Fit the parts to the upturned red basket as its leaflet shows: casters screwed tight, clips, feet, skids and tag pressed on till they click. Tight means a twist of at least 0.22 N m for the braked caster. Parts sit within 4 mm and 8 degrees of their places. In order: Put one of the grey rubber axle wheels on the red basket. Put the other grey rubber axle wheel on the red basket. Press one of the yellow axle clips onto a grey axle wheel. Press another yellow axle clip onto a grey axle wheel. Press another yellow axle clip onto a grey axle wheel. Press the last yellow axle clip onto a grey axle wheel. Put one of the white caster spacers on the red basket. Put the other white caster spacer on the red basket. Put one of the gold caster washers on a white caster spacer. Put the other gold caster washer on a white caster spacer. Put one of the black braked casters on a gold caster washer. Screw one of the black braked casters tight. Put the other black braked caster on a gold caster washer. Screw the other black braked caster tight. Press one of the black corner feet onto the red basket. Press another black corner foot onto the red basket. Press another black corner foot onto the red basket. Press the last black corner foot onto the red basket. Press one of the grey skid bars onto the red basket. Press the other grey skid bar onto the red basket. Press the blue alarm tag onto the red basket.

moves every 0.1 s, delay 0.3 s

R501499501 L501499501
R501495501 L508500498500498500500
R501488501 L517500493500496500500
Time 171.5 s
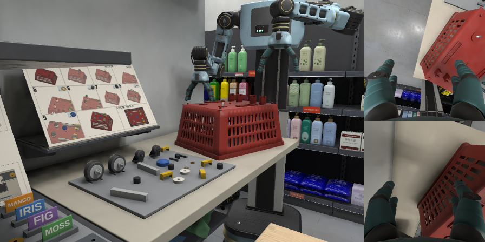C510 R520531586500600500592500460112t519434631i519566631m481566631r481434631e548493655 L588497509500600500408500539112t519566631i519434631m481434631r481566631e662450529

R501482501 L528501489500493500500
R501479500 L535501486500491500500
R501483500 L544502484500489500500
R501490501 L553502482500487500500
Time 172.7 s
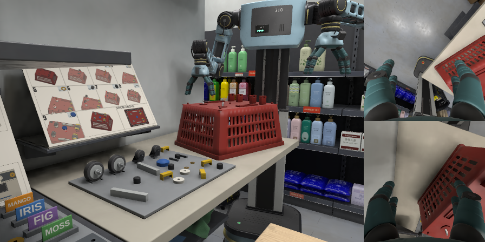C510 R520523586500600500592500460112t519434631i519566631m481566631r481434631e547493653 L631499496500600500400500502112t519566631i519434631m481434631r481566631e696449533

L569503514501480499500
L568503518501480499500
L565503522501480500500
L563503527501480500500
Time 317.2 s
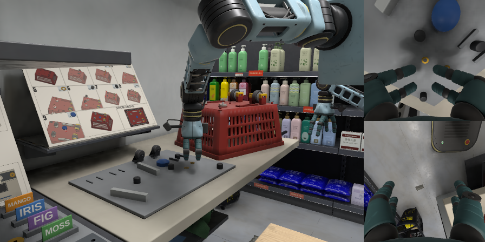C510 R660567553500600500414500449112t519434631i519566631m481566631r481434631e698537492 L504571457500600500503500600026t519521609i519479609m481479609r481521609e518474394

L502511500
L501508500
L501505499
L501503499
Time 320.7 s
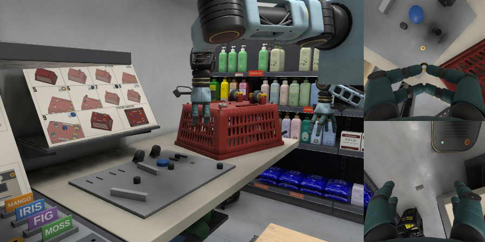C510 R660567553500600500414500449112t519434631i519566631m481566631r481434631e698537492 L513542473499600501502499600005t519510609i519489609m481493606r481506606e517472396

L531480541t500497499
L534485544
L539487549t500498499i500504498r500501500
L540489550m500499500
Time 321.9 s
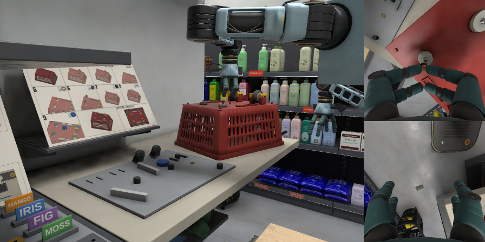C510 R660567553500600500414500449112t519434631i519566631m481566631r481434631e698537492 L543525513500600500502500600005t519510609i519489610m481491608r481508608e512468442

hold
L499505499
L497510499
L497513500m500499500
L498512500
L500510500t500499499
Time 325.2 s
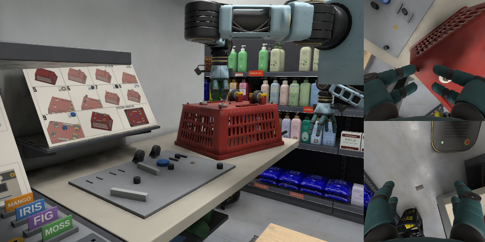C510 R660567553500600500414500449112t519434631i519566631m481566631r481434631e698537492 L529526498500600501502499600026t519521609i519479609m481480609r481521609e510470426

L470541460
L474553462
L482562467
L489566473
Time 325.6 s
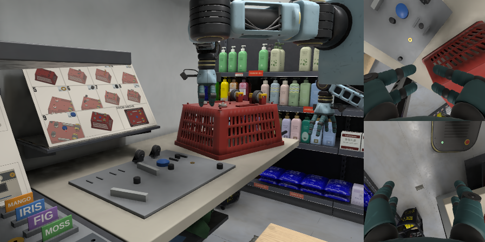C510 R660567553500600500414500449112t519434631i519566631m481566631r481434631e698537492 L517532483500600501503499600026t519521609i519479609m481480609r481521609e512471408

L496563481
L500556487
L502541493
L502527496
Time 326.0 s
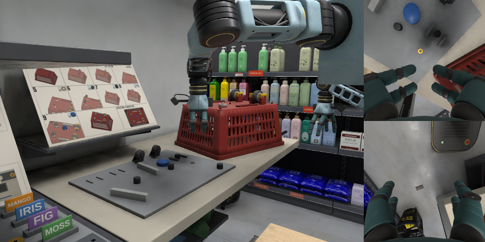C510 R660567553500600500414500449112t519434631i519566631m481566631r481434631e698537492 L510554472501600500503500600026t519521609i519479609m481480609r481521609e515474400

L502514498
hold
L501501500
L501500500500500500500
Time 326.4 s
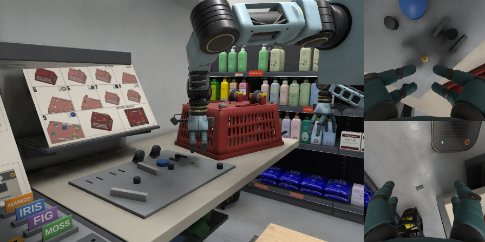C510 R660567553500600500414500449112t519434631i519566631m481566631r481434631e698537492 L510568470500600500503500600026t519521609i519479609m481480609r481521609e515476403

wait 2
L501503499
L501508499
L501514500
L501518500e496502511
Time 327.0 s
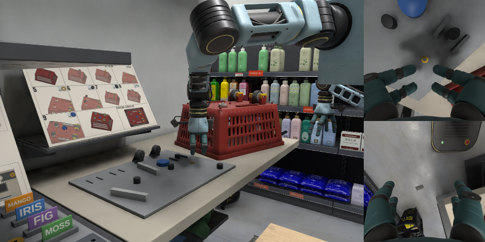C510 R660567553500600500414500449112t519434631i519566631m481566631r481434631e698537492 L510569470500600500503500600026t519521609i519479609m481480609r481521609e514477403

L501517500
L500513500
L501510500
L501507499
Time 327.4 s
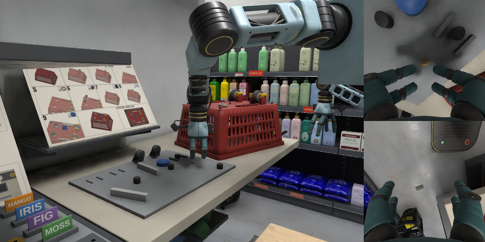C510 R660567553500600500414500449112t519434631i519566631m481566631r481434631e698537492 L510574470500600500503500600026t519521609i519479609m481480609r481521609e514478405

L501504499
hold
hold
Lt500495500i500505500m500505500r500495500
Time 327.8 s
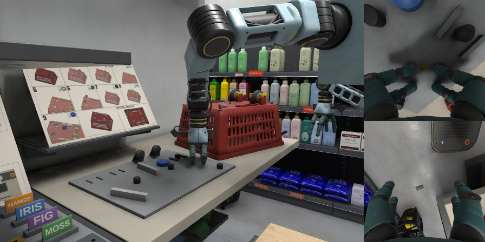C510 R660567553500600500414500449112t519434631i519566631m481566631r481434631e698537492 L510578470500600500503500600026t519521609i519479609m481480609r481521609e513478408

hold
Lt500495500
Lt500495500i500505500m500505500r500495500
L501501499t500495500i500505500m500504500r500495500
Lt500495500m500504500
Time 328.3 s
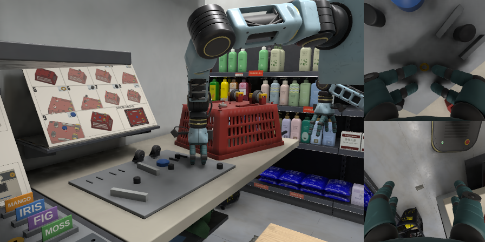C510 R660567553500600500414500449112t519434631i519566631m481566631r481434631e698537492 L510578470500600500503500600020t519518609i519482609m481482609r481518609e513478408

L501501499t500495500i500504500m500504500r500495500
Lt500499500i500501500m500501500r500499500
Lt500497498i500505497m500505497r500495497
Lt500495497i500509495m500508495r500492495
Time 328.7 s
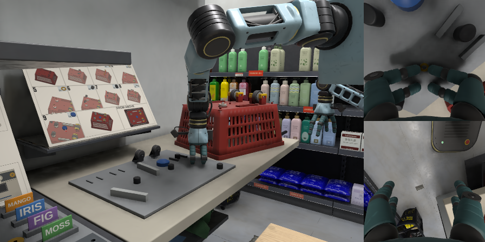C510 R660567553500600500414500449112t519434631i519566631m481566631r481434631e698537492 L510578470500600500503500600010t519512609i519487608m481487609r481513609e513478408

Lt500494496i500509494m500509494r500491494
Lm500506496r500494496
Li500510495r500496498
Li500510494m500504498
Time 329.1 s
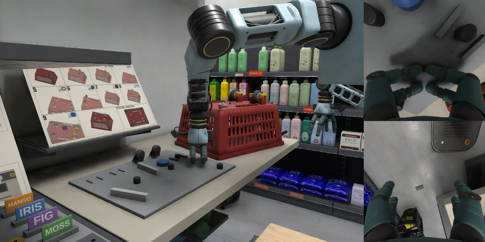C510 R660567553500600500414500449112t519434631i519566631m481566631r481434631e698537492 L510579470500600500503500600006t519510608i519488608m481492607r481508607e513479408

hold
L501497499
L501492500
L500486501t500495497i500508495m500503498r500497498
L499480503
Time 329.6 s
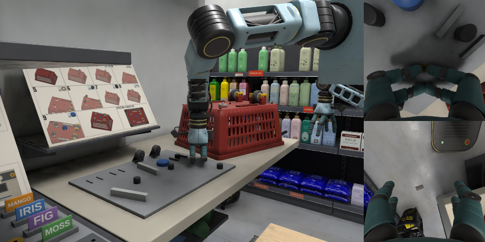C510 R660567553500600500414500449112t519434631i519566631m481566631r481434631e698537492 L510578470500600500503500600006t519510608i519489608m481494606r481506606e513479408

L497470508m500502499r500498499
L495460516
L492449523
L490441529t500496498
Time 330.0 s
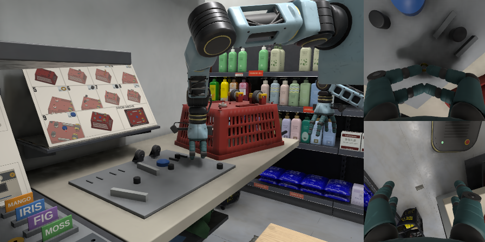C510 R660567553500600500414500449112t519434631i519566631m481566631r481434631e698537492 L509573470500600500503500600006t519510608i519489609m481494606r481506606e513477406

L492437534
L495437538i500507495r500498499
L502440543t500496498m500502499
L508445548i500506496m500501499r500499499e491488541
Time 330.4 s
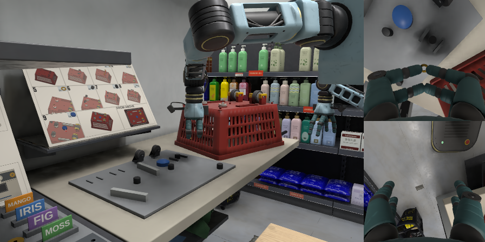C510 R660567553500600500414500449112t519434631i519566631m481566631r481434631e698537492 L506556479500600500503500600005t519510608i519489609m481494606r481506606e513475406

L515455553e494488549
L520465556t500497498e497487554
L524476556i500505497m500501500r500499500e500491556
L525483555
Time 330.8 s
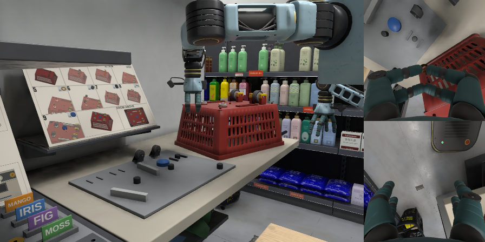C510 R660567553500600500414500449112t519434631i519566631m481566631r481434631e698537492 L507536494500600500503500600005t519510609i519489609m481494607r481507607e511472416

L526487558
L527488561m500501500
L526490558t500497499r500500499
L523494550i500504497
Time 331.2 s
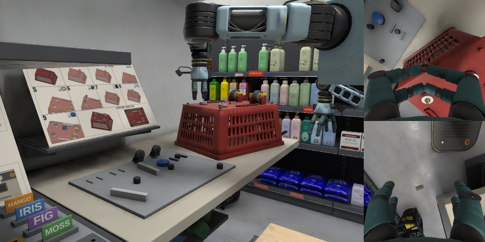C510 R660567553500600500414500449112t519434631i519566631m481566631r481434631e698537492 L515527514500600499503501600005t519510609i519489609m481493607r481507607e510468435

L517498536t500498499m500500499
L511502523r500500501
Lm500499500
L502502503i500503498
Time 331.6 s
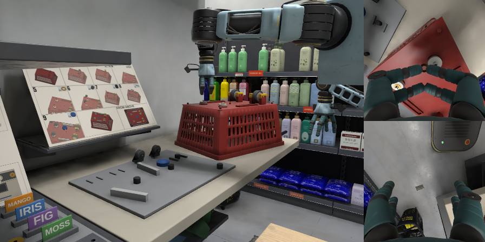C510 R660567553500600500414500449112t519434631i519566631m481566631r481434631e698537492 L523524534500600499503501600005t519510609i519489609m481493607r481507607e516467456

hold
Lr500500499
hold
L500500499
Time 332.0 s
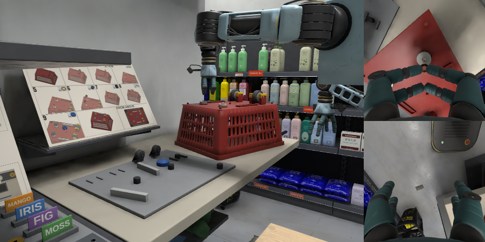C510 R660567553500600500414500449112t519434631i519566631m481566631r481434631e698537492 L525525538500600500502500600005t519510609i519489609m481492607r481508608e519468461

L499505499
L497510498t500497498m500501500
L497513498i500504498r500499500
L497512499
L499511499
L500509499
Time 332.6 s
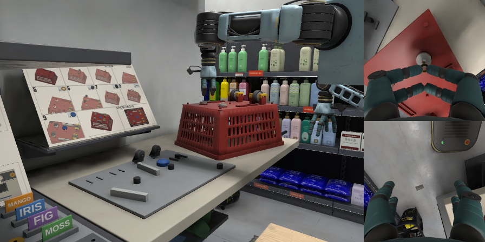C510 R660567553500600500414500449112t519434631i519566631m481566631r481434631e698537492 L525527538500600500503500600005t519510609i519489609m481492607r481508607e519468461

Lt500498498i500503498
L501502499
Lm500499500r500501500
Lt500498499
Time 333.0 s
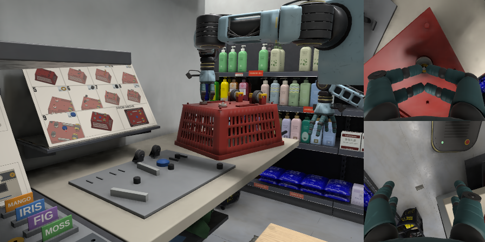C510 R660567553500600500414500449112t519434631i519566631m481566631r481434631e698537492 L524531538500600500503500600005t519510609i519489609m481493607r481507607e519470461

Lm500500499r500500499
Lr500499500
Lt500499499i500501499m500501500
Lt500501500i500499500m500499501r500501501
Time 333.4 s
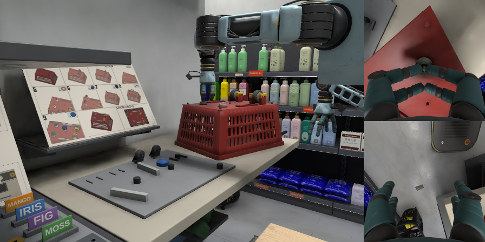C510 R660567553500600500414500449112t519434631i519566631m481566631r481434631e698537492 L524532538500600500503500600005t519510609i519489609m481492608r481508608e519471461

Lt500504500i500496500m500496501r500504500
Lt500506500i500494500m500494500r500506500
Lt500510500i500491500m500488501r500512501
hold
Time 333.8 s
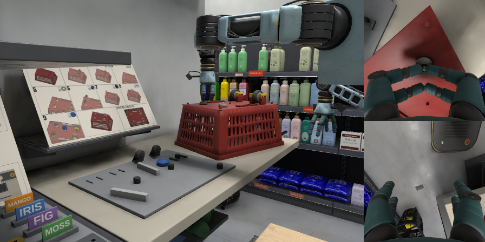C510 R660567553500600500414500449112t519434631i519566631m481566631r481434631e698537492 L524532538500600500503500600005t519510609i519489609m481492607r481508608e519471461

Li500495500m500492501
hold
Lr500502500
hold
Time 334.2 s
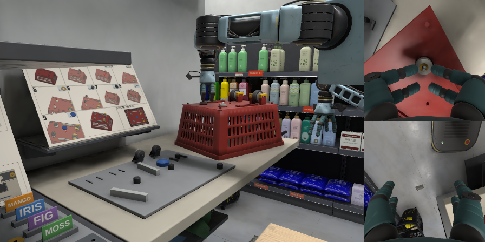C510 R660567553500600500414500449112t519434631i519566631m481566631r481434631e698537492 L524532538500600500503500600022t519519609i519481609m481483608r481517608e519471461

L500496499
L500491499
L500483499
L501478499
L501479499
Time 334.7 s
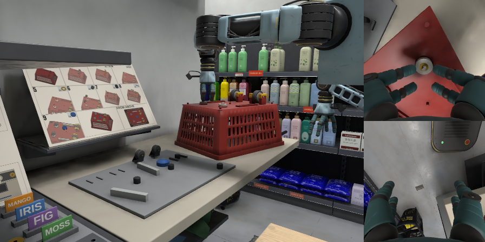C510 R660567553500600500414500449112t519434631i519566631m481566631r481434631e698537492 L524531538500600500503500600026t519521609i519479609m481479609r481521609e519470461

L501484499
L500491499
hold
hold
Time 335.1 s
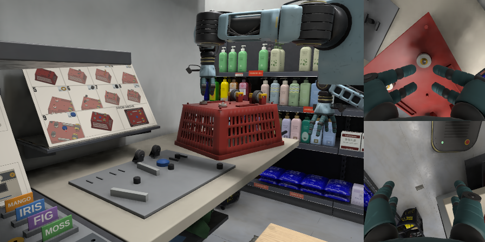C510 R660567553500600500414500449112t519434631i519566631m481566631r481434631e698537492 L524524538500600500503500600026t519521609i519479609m481479609r481521609e519468461

L501499499
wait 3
Lt500502503i500498503m500498503r500502503
Lt500511513i500489513m500489513r500511513
Lt500526520i500472521m500472521r500528521
Lt500538518i500462519m500462519r500538519
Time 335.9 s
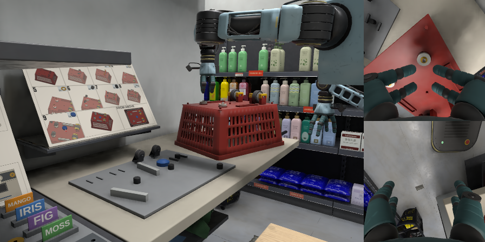C510 R660567553500600500414500449112t519434631i519566631m481566631r481434631e698537492 L524523538500600500503500600026t519521609i519479609m481479609r481521609e519467461

Lt500534510i500466511m500466511r500534511
Li500480504m500480504r500520504
Li500489500m500489500r500511500
Lm500495500
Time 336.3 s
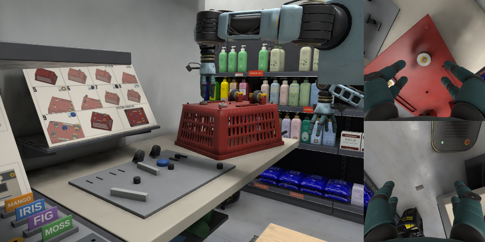C510 R660567553500600500414500449112t519434631i519566631m481566631r481434631e698537492 L524523538500600500503500600085t519552630i519451630m481451630r481550630e519467461

hold
L499498496t500488500i500511500m500512500r500488500
L496496492501498500500m500512500
L490493484502495500500t500489500m500511500r500488500
L484490474503492500500t500490499i500509499m500510499r500489499
